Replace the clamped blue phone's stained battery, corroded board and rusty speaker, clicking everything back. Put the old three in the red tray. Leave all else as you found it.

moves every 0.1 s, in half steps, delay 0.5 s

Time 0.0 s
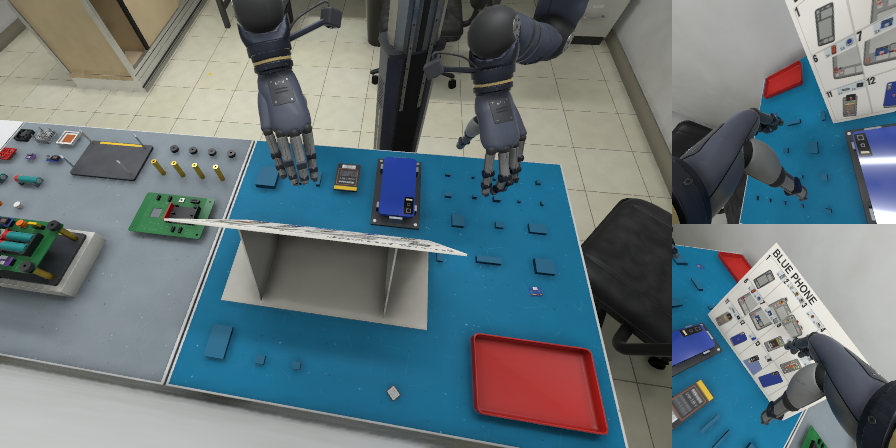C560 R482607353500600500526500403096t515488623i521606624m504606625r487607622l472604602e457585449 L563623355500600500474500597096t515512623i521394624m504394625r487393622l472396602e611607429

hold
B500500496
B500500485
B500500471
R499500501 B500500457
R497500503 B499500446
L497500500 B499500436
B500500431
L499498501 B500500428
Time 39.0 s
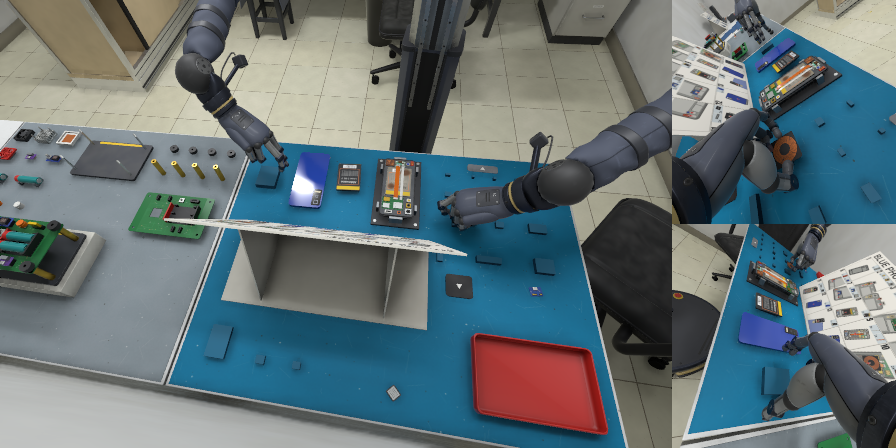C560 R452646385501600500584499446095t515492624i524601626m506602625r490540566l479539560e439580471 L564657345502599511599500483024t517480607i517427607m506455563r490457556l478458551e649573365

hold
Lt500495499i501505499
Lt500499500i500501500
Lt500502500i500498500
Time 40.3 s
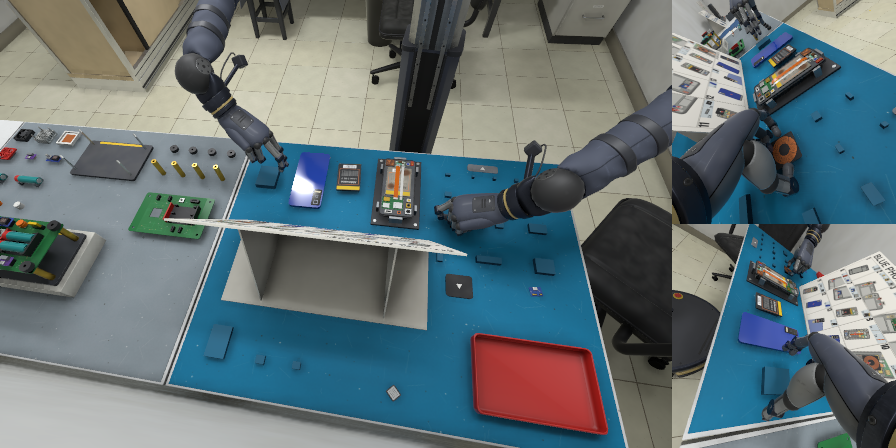C560 R451646385501600500584499446095t515492624i524601626m506602625r490540566l479539560e439580471 L564660345502599511599500483029t516484607i516423607m506455563r490457556l478458551e647575366

L500484500
L500492500m500500501
Lr500500502l500500502
hold
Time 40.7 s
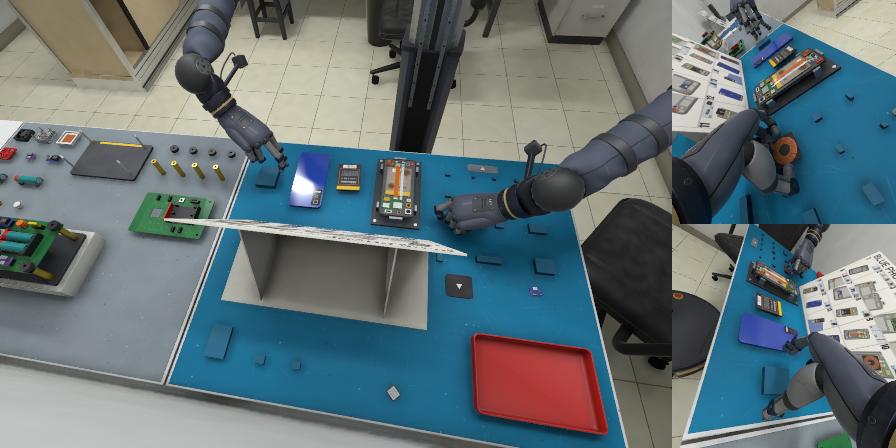C560 R451646385501600500584499446095t515492624i524601626m506602625r490540566l479539560e439580471 L564660345502599511599500483030t516484607i516422607m506457572r490459562l478460556e647575365

hold
L499478501500498500500t500499499i500502500r500501501l501501501
L493460504500492500500
L487466507499480499500
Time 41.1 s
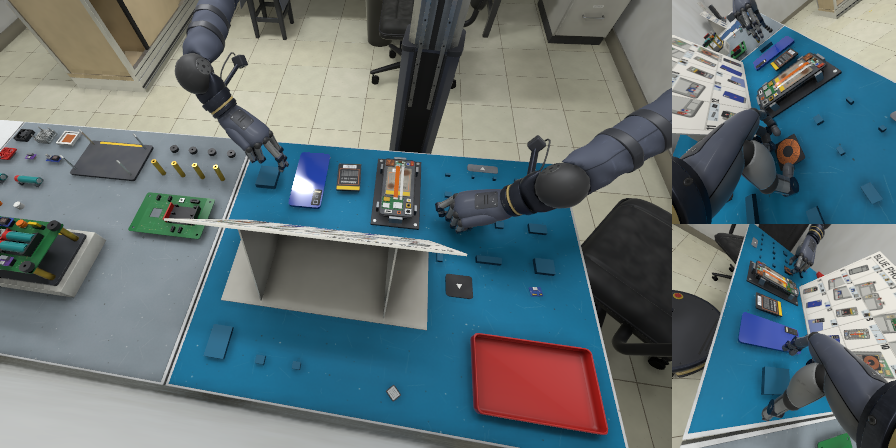C560 R451646385501600500584499446095t515492624i524601626m506602625r490540566l479539560e439580471 L564657345502599511599500483030t516484607i516422607m506456574r490459564l478460558e648574365

L480478514497470497500
L476488518497466497500
L471494519499464499500
L468498519499464499500
L468500519500464497500
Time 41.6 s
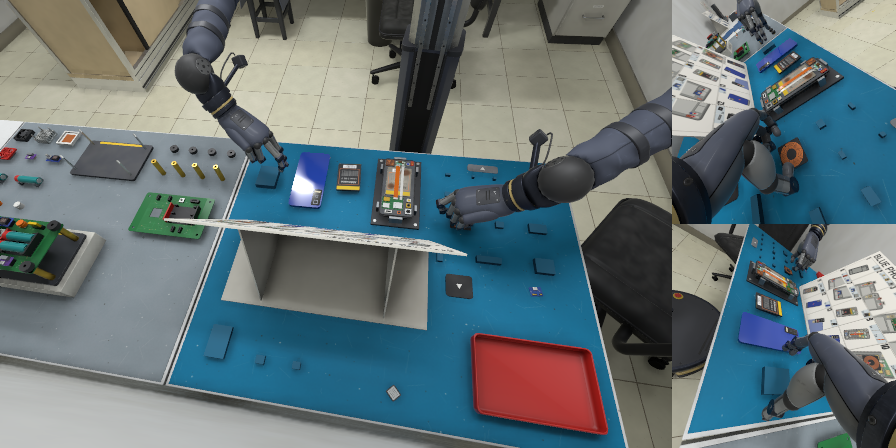C560 R451646385501600500584499446095t515492624i524601626m506602625r490540566l479539560e439580471 L563653345502599511599500486028t516483607i516423607m506456574r490460566l479461560e650572365

L470500518500464497500
L471500519497464497500
L471500519497464497500
L470500518497462497500e477544533
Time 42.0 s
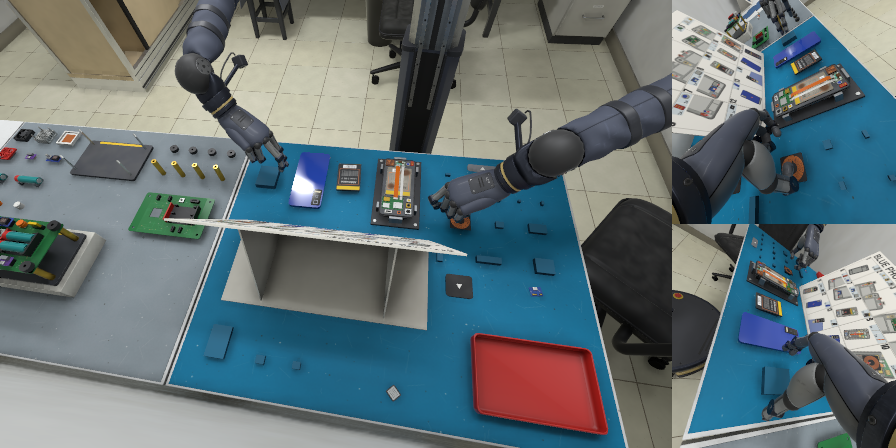C560 R451646385501600500584499446095t515492624i524601626m506602625r490540566l479539560e439580471 L558650349501600509599498511027t516483606i516424607m506456574r490460566l479461560e652572367

L471500516497462497500
L471500516497464497500
L470498518497466497500
L470500518497464497500
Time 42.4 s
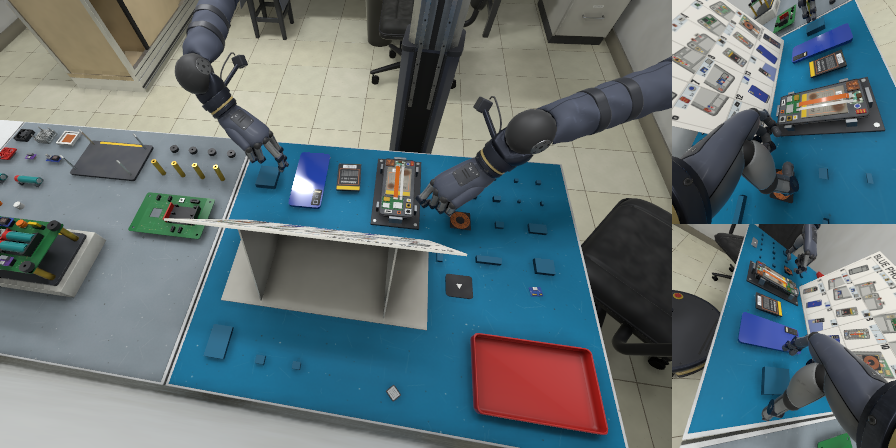C560 R451646385501600500584499446095t515492624i524601626m506602625r490540566l479539560e439580471 L551650353501600509593496537027t516483606i516424607m506456574r490460566l479461560e649580374

L471500519499464496500
L471500519499464496500
L470502518496464496500
L470504518496466496500
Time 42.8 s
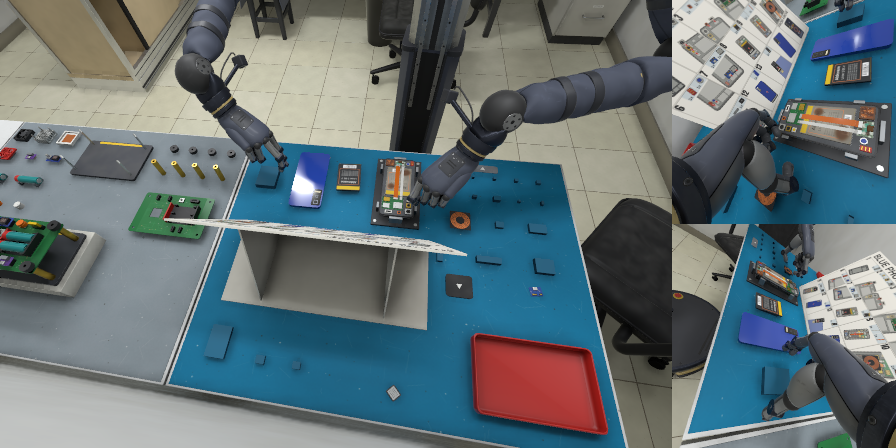C560 R451646385501600500584499446095t515492624i524601626m506602625r490540566l479539560e439581471 L545650357500600508579495561027t516483606i516424607m506456574r490460566l479461560e643590382

L473510518497466497500
L477516517499468499500
L487522510499480499500
L494524503
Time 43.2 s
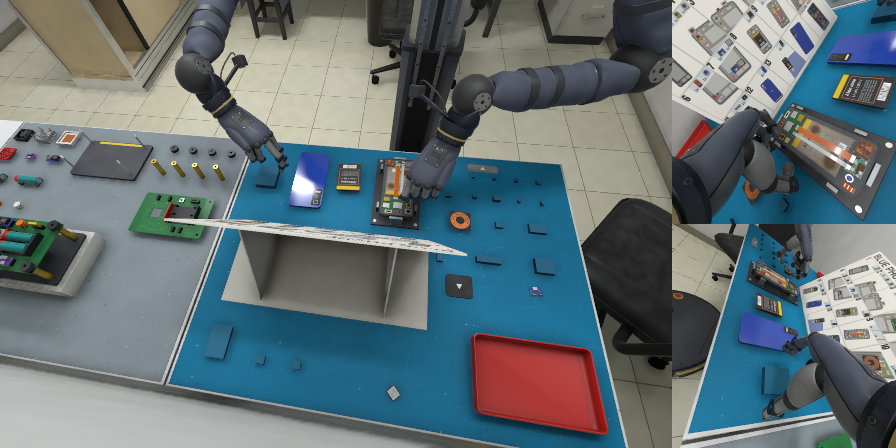C560 R451646385501600500584499446095t515492624i524601626m506602625r490540566l479539560e439580471 L539649361501600507559494580027t516483606i516424607m506456574r490460566l479461560e633599391

L500516500
hold
L500500500
hold
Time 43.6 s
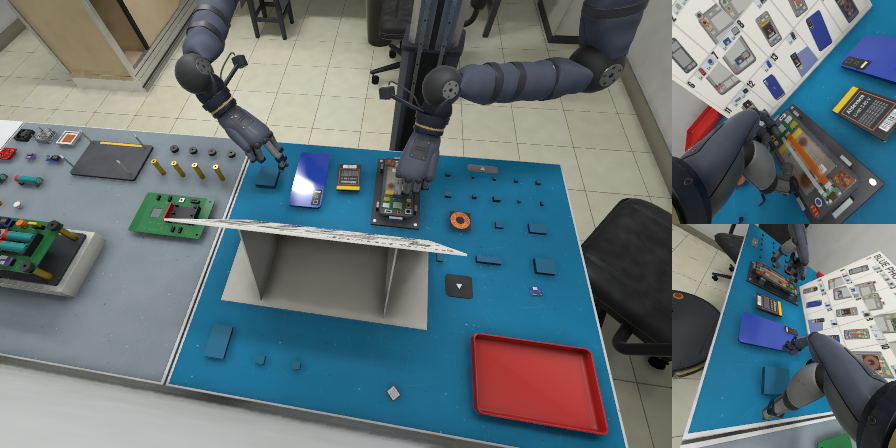C560 R451646385501600500584499446095t515492624i524601626m506602625r490540566l479539560e439580471 L533652365501600506536494593027t516483606i516424607m506456574r490460566l479461560e622605400

hold
L501500504e502498493
L501500507
L501500510
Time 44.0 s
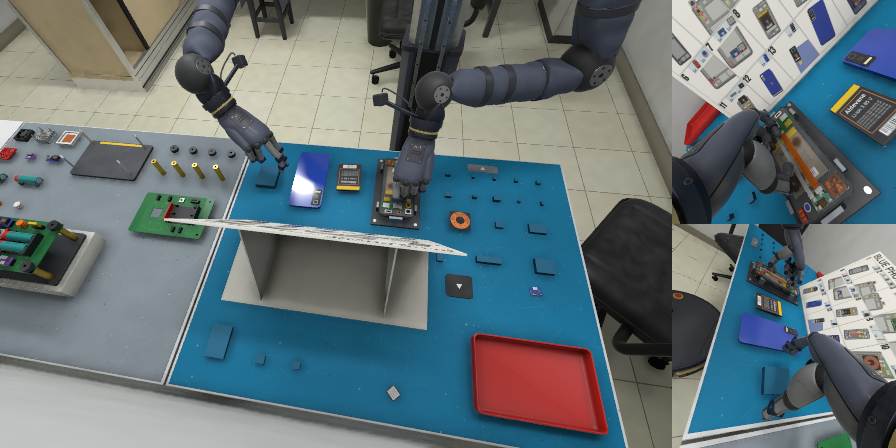C560 R451646385501600500584499446095t515492624i524601626m506602625r490540566l479539560e439580471 L532655365501600505534495594027t516483606i516424607m506456574r490460566l479461560e620606401

L503500511
L503498511
L501496507i501504499
L500496506i501506499
L501496504i501507499
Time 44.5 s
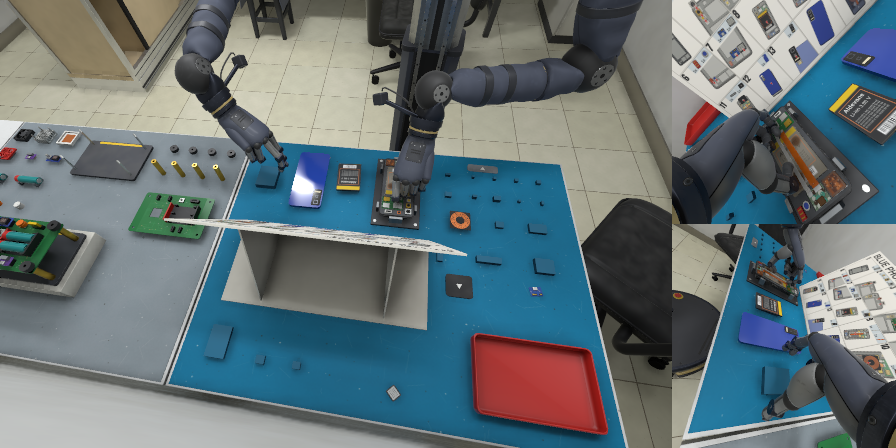C560 R451646385501600500584499446095t515492624i524601626m506602625r490540566l479539560e439580471 L532655366501600505534495594028t516483606i516423608m506456574r490460566l479461560e620606401

hold
L500498500i500499500
L500498500
hold
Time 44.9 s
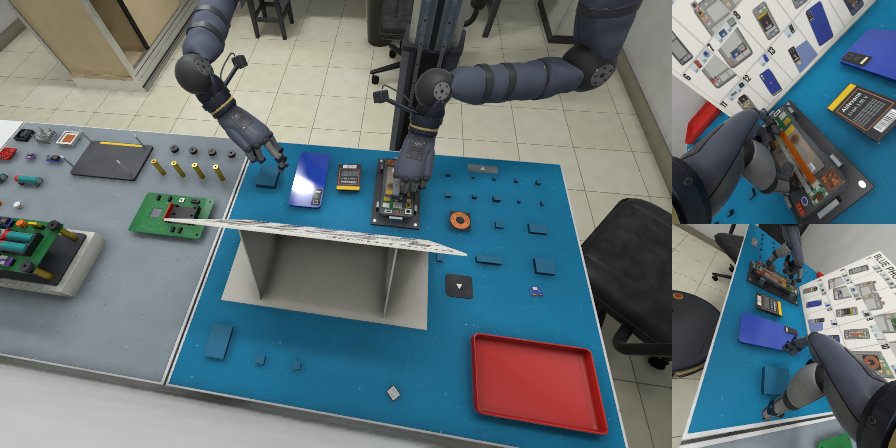C560 R451646385501600500584499446095t515492624i524601626m506602625r490540566l479539560e439581471 L532654367501600505534495594030t516483606i515419608m506456574r490460566l479461560e621606401

L501496499
L500494497
L499492496
L499490496
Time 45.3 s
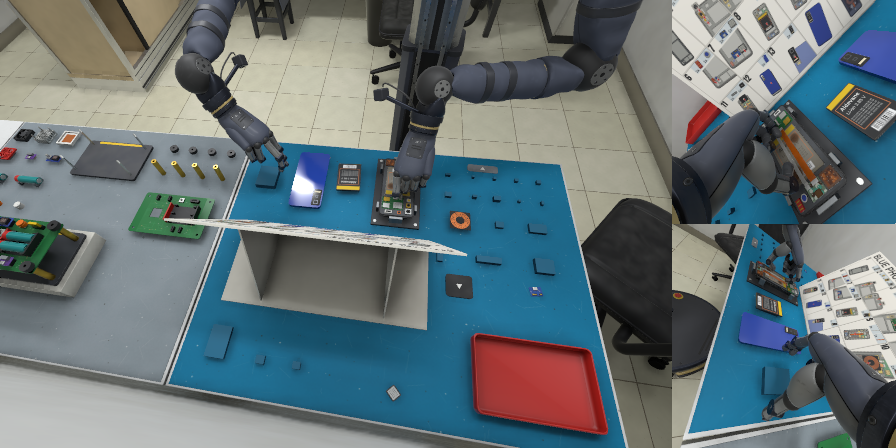C560 R451646385501600500584499446095t515492624i524601626m506602625r490540566l479539560e439581471 L533654367501600505534495594026t516483606i516426607m506456574r490460566l479461560e621606402

hold
hold
hold
L500502494
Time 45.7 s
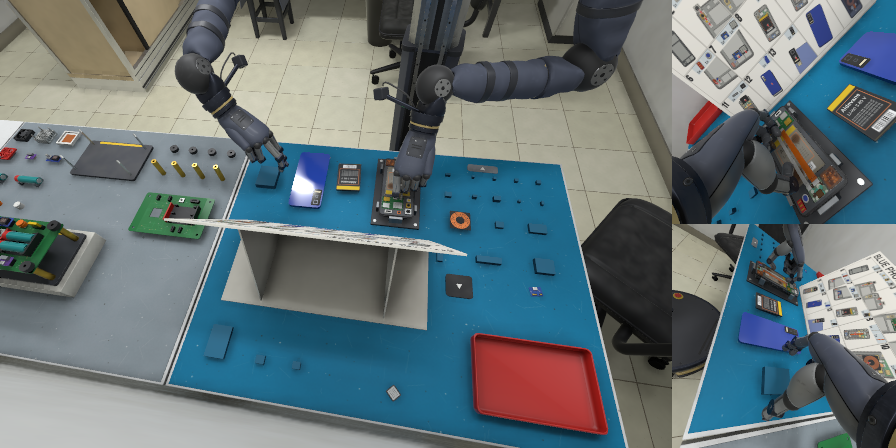C560 R451646385501600500584499446095t515492624i524601626m506602625r490540566l479539560e439581471 L533653367501600505534495594027t516483606i516424607m506456574r490460566l479461560e621606401

L499504490
L499512493
L500520497
hold
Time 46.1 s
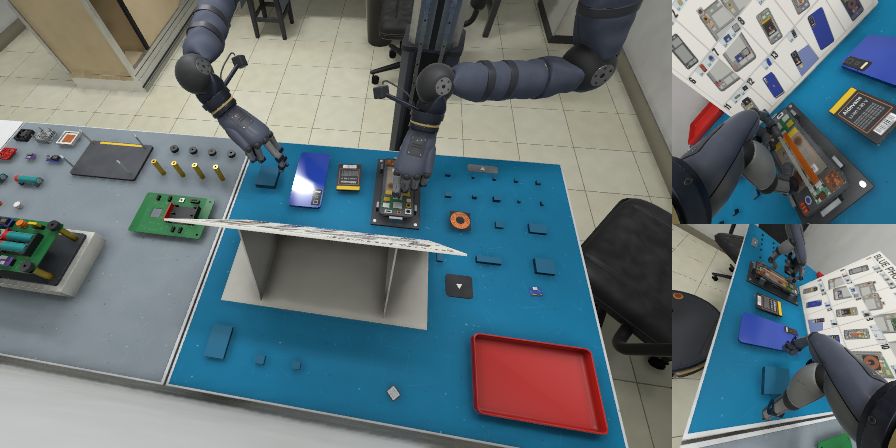C560 R451646385501600500584499446095t515492624i524601626m506602625r490540566l479539560e439581471 L532652366501600505534495594027t516483606i516424607m506456574r490460566l479461560e620606401

L500504500
hold
hold
L501500504
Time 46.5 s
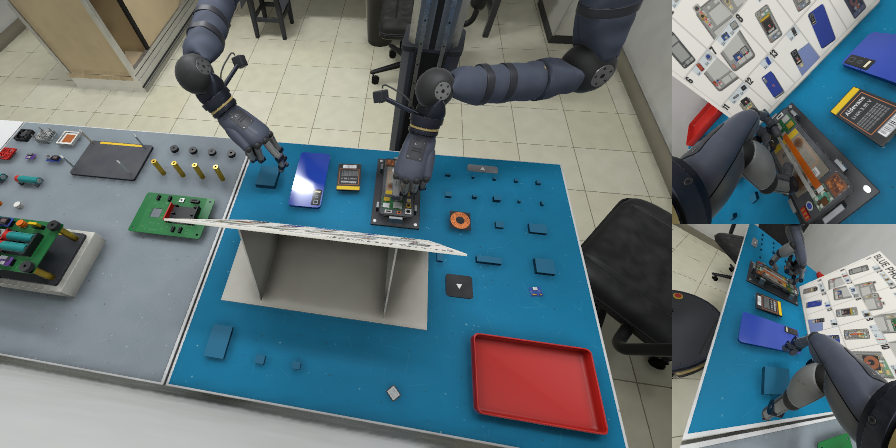C560 R451646385501600500584499446095t515492624i524601626m506602625r490540566l479539560e439580471 L532654365501600505534495594027t516483606i516424607m506456574r490460566l479461560e620606400

L501500507
L501500510
L501500510
L501500510
Li500504499
